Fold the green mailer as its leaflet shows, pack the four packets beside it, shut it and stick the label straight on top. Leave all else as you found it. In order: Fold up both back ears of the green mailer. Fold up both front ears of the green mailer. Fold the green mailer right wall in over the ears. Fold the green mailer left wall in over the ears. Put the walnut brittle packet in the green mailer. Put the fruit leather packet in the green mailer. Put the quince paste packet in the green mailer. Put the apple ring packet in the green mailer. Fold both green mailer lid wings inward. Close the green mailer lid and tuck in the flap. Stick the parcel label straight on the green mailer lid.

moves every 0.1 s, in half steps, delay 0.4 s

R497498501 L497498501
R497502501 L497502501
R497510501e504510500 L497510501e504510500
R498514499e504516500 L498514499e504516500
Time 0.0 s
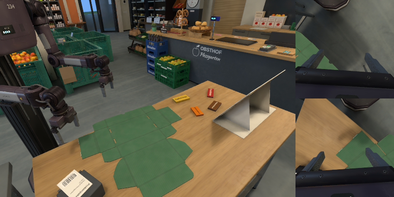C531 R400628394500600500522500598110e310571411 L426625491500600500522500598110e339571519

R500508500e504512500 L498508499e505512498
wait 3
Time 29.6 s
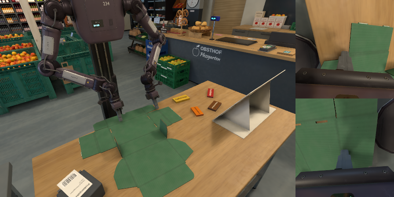C531 R450654449520594472458534584000e356568468 L509654479529593476540466415000e517557567

L455462478
L443470471
L436480466
L436492466499500504500
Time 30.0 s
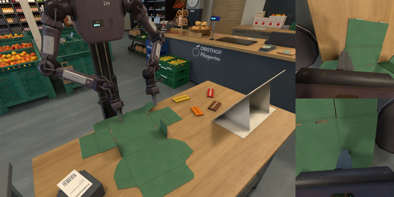C531 R450654449519594471458534584000e356567468 L506645478518594470544466417000e516555573

L440502468495500507500
L441516470494500510500
L443528471493500512500
L448538475494500510500
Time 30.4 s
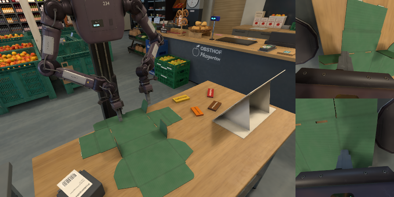C531 R450654449520594472458534584000e356568468 L494639472516594470544466417000e513559570

L455544478495500507500
R497502501 L462542481
R491492496 L468536483500502500500
R464476483501500496500 L478526489
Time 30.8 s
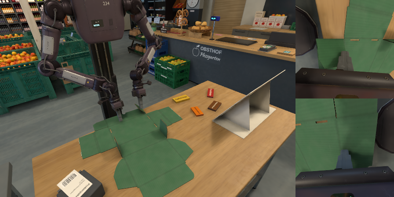C531 R450654449520594472458534584000e356568468 L481644465509593466547466419000e509563564

R433466469503500493500 L486520497501500498500
R413478463506500491500
R408494461506500491500
R406502461504500491500
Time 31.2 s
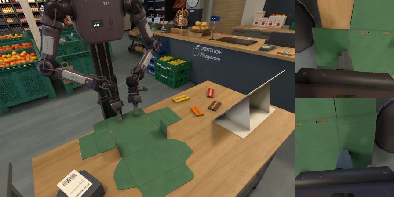C531 R449653448520594472458534584000e355567468 L474652461507593464547465419000e504567557

R408504461504500491500
R408504461506498491500
R411508463506500491500
R428534476506500490500
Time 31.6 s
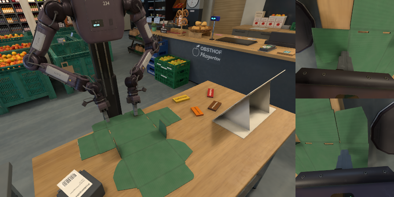C531 R430649440526593475460534585000e338559469 L474652460508593464547464419000e504567556

R449558488507500488500
R472542493504500491500
hold
hold
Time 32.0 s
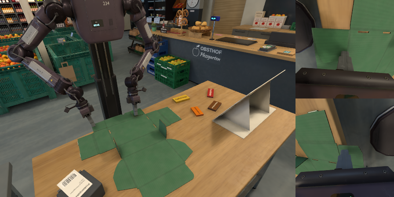C531 R410651432532592478462533586000e325547467 L474652460508593464547465419000e504567556

R491508501500500504500
R497494501499500502500
R494486498500500504500
R488484491499500508500
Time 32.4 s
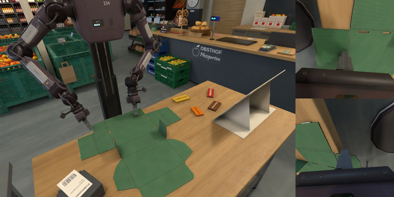C531 R407655432541589481465535587000e324545467 L473652460508593463547464419000e504567555

R484492487500500506500 L498518506
R484504487
R490520494
R498530499
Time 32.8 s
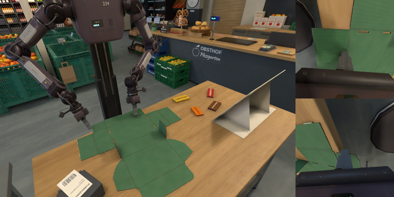C531 R406653431539590481464534587000e322544466 L473652460508593464547465419000e504567556

R505524504
R509514506
hold
R502502501
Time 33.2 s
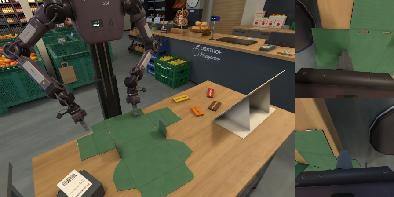C531 R403656430537591481464533587000e322543465 L473652460508593464547464419000e504567556

hold
hold
hold
hold
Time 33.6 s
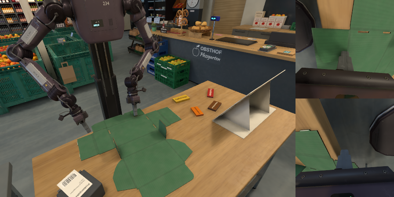C531 R404658430537591481464533587000e324546466 L473652460508593464547464419000e504567556

R500500500
R501500498
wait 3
R512500507
R522500511
R518492509499500502500
R509480504499500504500
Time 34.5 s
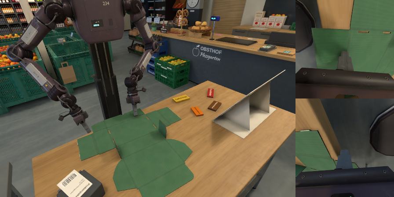C531 R404658430537591481464533587000e325546466 L473652460508593464547464419000e504567556

R509468506496498505500
R514462508495498507500
R520458510494500510500
R526452515493500512500
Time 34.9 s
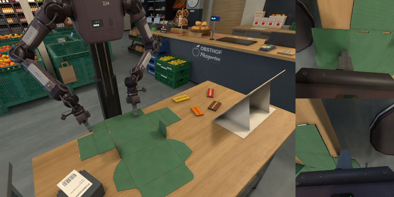C531 R407658431537591481464533587000e325548467 L473652460508593464547464419000e504567556

R536452518492500516500
R543456521491500518500
R554466526492498514500
R562478527494498510500
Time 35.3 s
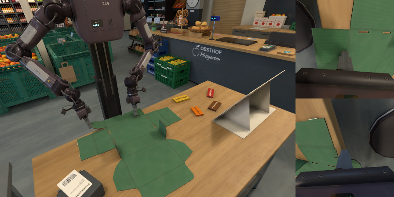C531 R408650432530593477461534586000e324545466 L473652460508593464547464419000e504567556

R565490526499500504500
R564502523501500496500
R562518522504500491500
R557532520507500488500
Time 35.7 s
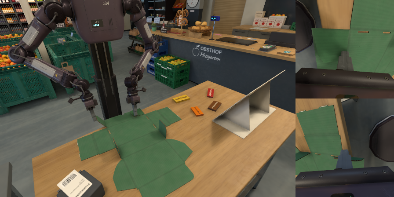C531 R417640436519594471457534583000e327549466 L473652460508593464547464419000e504567556

R546544514507500488500
R534548507506500490500
R518542503505500493500
R509530499501500496500
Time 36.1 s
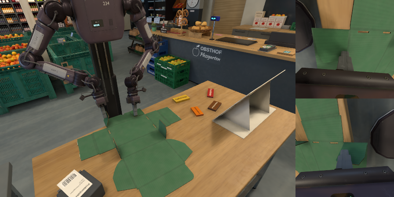C531 R431641441520594472457534583000e337558467 L473652460508593464547464419000e504567556

R503518499
hold
L500510504504500501500
R498502499 L504498506
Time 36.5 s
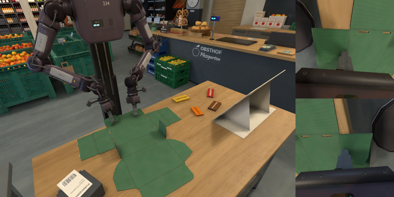C531 R439651443527593476460533585000e343562469 L473652460508593464547464419000e504567556

R496480499499500504500 L515478512
R491456496495500507500 L528454517501498498500
R476438495494500510500 L536440523502498494500
R462434493493500512500 L540438529506500490500
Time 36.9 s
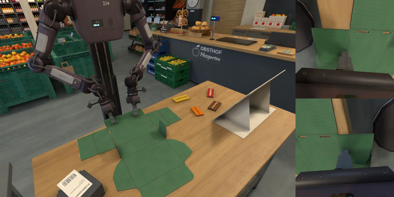C531 R440652443528593476460534585000e344563469 L473652460508593464547465419000e503567556

R453434488493500512500 L545436527507500488500
R452440485494500510500 L544442524506500490500
R470464490495500507500 L526464515503500493500
R490488498
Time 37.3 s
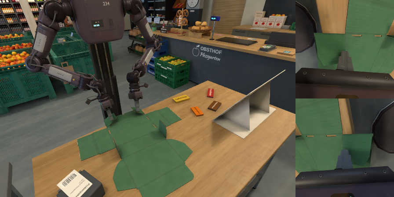C531 R437644442523594474458534584000e341561468 L478644463509594466547466419000e507565561

L502500501
hold
hold
hold
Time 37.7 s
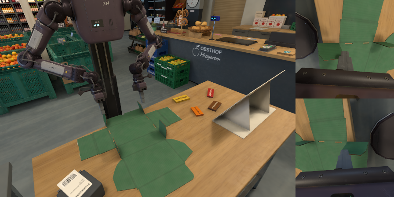C531 R428632439516594470456535583000e334555467 L487632467516594470544466417000e510562566

R499502504 L499500504
hold
hold
hold
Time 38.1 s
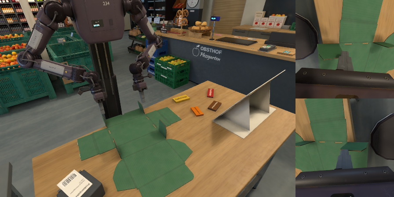C531 R428632439516594469456534583000e334555467 L487632467516594470544466417000e510562566

R496496499496488505540 L500496506502514494540
R493494495492474510500 L500494511505528487540
R494492493491468512500 L500492511504534484540
R496492494491468512500 L503492510504534484540
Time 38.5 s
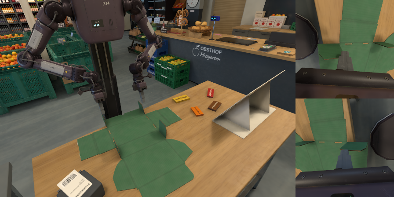C531 R428632439516594469456534583000e334555467 L487632467516594470544465417000e510562566

R496492494491470512500 L502494512504534484540
R496492494492470510500 L500494511504534484540
R495494496492470510500 L499496508506532485534
R495494496489470511500 L497498507506532485500
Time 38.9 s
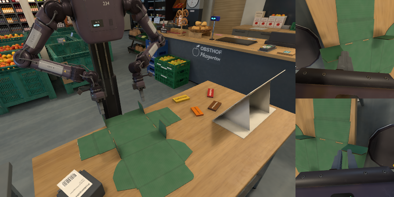C531 R427631438515593467438535571021e333553463 L487631469519593469523465409000e516559565

R496494494489470511500 L497500507504534484500
R498494495491470512500 L498502506504534484500
R499496497491468512500 L496504505506532485500
R499496497491468512500 L494504504505532487500
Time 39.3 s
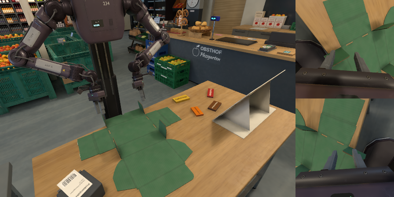C531 R426629436515592465421533552040e333550457 L487630471522592467495467406056e523554561

R499498497491470512500 L494504504503534486500
R502500501490470509500 L495506502504534484500
R503500499490470509500 L495508502504532484500
R503500499491470512500 L493508502504532484500
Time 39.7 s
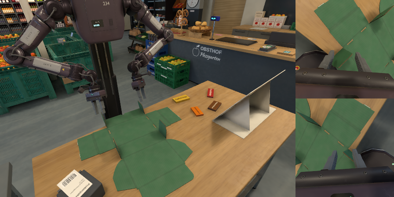C531 R426628435516591462408528529040e333546451 L487630472524591465467473409056e529550556

R506502502491470512500 L493508502504534484500
R507502503489470511500 L491510501504534484500
R507504503489470511500 L490512503504532484500
R507504503491470512500 L492514503502532484500
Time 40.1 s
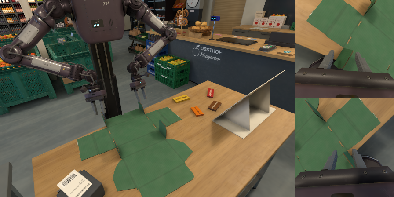C531 R427628434518589459403522504040e335543445 L486632472524589461442481420056e533546549

R509504506492468510500 L493520506497532481500
R509506506492468510500 L493528508492528482500
R507506503491472512500 L497538512482516484500e474502414
R505504504492474510500 L502546516475506486500e450522414
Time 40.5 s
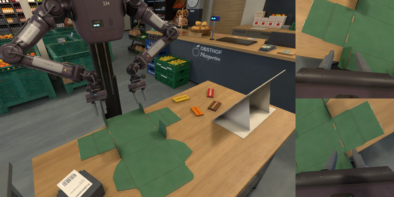C531 R428629434520588457403512480040e338541441 L484634472525587457422492438056e536543540

R503502503493482506500 L504530512480502490500e455524441
R501500503 L502510507491500496500
L500502506
hold
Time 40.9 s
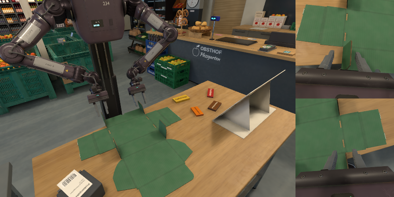C531 R430631435522587456409502458040e341540437 L483642473528579445412497452056e533541523

hold
hold
L499498502500500500460
L500498500500500500460e504504512
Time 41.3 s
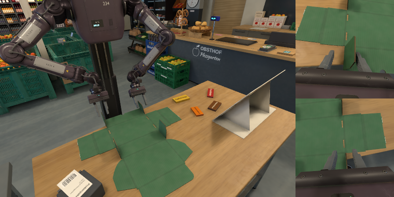C531 R430631435523587456412500453040e342539436 L484645474530574440412497453056e527544515

L500498500500500500460
hold
L501498503500500500460
L501500503500500500467
hold
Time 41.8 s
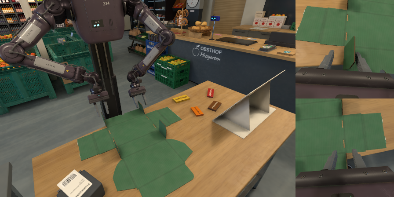C531 R431631435523587456412500453040e342539436 L484645474530574440412497453056e528544516

L499498502
hold
hold
hold
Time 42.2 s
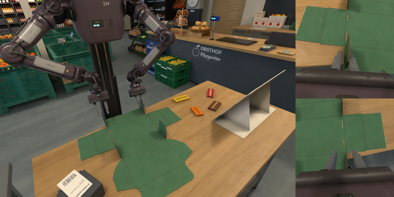C531 R431631435523587456412500453040e342539436 L484645474529574440412497453013e528544517

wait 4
R501506503497500497484 L501494498512498507500
R501512503493500495500 L503490493525498514500
R499512502493500495500 L506488490528500517500
R500512500493502495500 L508490490528500517500
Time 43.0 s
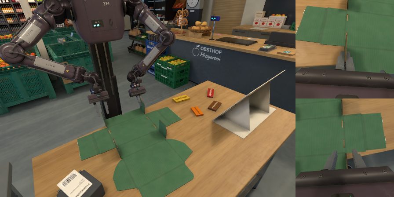C531 R431631435523587456412500453040e342539436 L484645474529575440412497453002e528544517

R499512502493502495500 L508490490528500516500
R498512499491500494500 L508492490528500516500
R498512499491500494500 L508494490530500516500
R498514499491502494500 L508496490532500517500
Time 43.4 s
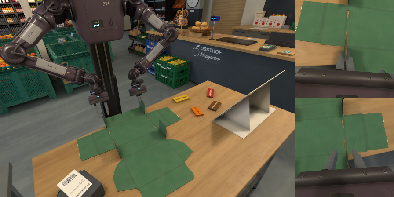C531 R431633435526584453412501453040e345540434 L484643472523584452412497452002e535542530

R500514500493502495500 L508498490532500517500
R500512500493500495500 L508498490532500517500
R499512502491500494500 L506500490532500517500
R499512502491502494500 L504500489531498514500
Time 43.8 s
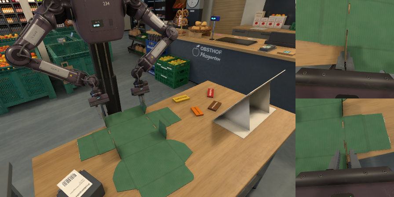C531 R431636434529581448411502454024e349541433 L486641469513594470413496452002e534546540

R499508502 L502500494522498511500
R499502502498500499500 L500500500
hold
L499500504
